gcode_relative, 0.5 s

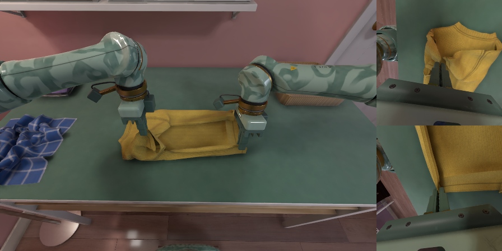R 432 -165 42, -30 0 -95, 95 0 -30, 4. L 454 131 88, -15 0 -99, 99 1 -15, 3. Base. Head 0 52. Camera 180 0 456, 62 0 -78, 0 -100 0

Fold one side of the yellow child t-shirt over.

T1 G91 G1 X-17.3 Y0.0 Z0.1 A0.0 B0.0 C0.0 S5.8
T2 G91 G1 X0.0 Y0.0 Z0.0 A0.0 B0.0 C0.0 S5.5
M100 (base) 18.1 0.0 -0.1
